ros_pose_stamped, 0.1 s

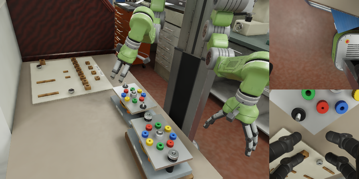R 494 16 137, 19 -26 -95, 80 60 0, 34, tips 18 -25 147, 18 25 147, -18 25 146, -18 -25 146. L 358 467 73, 0 0 -100, 0 -100 0, 126, tips 18 74 147, 18 -74 147, -18 -74 147, -18 74 147. Base. Camera 914 590 520, -57 -63 -53, -77 64 7
right_pose: {position: {x: 0.4939, y: 0.0164, z: 0.1374}, orientation: {x: 0.439, y: 0.884, z: -0.073, w: 0.144}}
right_gripper: {position: 0.0341}
right_thumb: {thumb_x: 0.0182, thumb_y: -0.0253, thumb_z: 0.1468}
right_index: {index_x: 0.0184, index_y: 0.0248, index_z: 0.1466}
right_middle: {middle_x: -0.0184, middle_y: 0.0247, middle_z: 0.1464}
right_ring: {ring_x: -0.0184, ring_y: -0.0247, ring_z: 0.1465}
left_pose: {position: {x: 0.3578, y: 0.4671, z: 0.0725}, orientation: {x: 1.000, y: 0.000, z: -0.001, w: 0.001}}
left_gripper: {position: 0.1261}
left_thumb: {thumb_x: 0.0184, thumb_y: 0.0740, thumb_z: 0.1466}
left_index: {index_x: 0.0184, index_y: -0.0741, index_z: 0.1465}
left_middle: {middle_x: -0.0184, middle_y: -0.0741, middle_z: 0.1465}
left_ring: {ring_x: -0.0184, ring_y: 0.0741, ring_z: 0.1465}
base: {forward: 0.0000, left: 0.0000, turn_left: 0.000}

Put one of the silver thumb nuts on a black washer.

right_pose: {position: {x: 0.5332, y: -0.0272, z: 0.1348}, orientation: {x: 0.437, y: 0.887, z: -0.067, w: 0.135}}
right_gripper: {position: 0.0360}
right_thumb: {thumb_x: 0.0182, thumb_y: -0.0262, thumb_z: 0.1469}
right_index: {index_x: 0.0184, index_y: 0.0259, index_z: 0.1467}
right_middle: {middle_x: -0.0184, middle_y: 0.0261, middle_z: 0.1465}
right_ring: {ring_x: -0.0184, ring_y: -0.0261, ring_z: 0.1466}
left_pose: {position: {x: 0.3578, y: 0.4674, z: 0.0724}, orientation: {x: 1.000, y: 0.000, z: -0.001, w: 0.001}}
base: {forward: 0.0001, left: 0.0000, turn_left: 0.000}
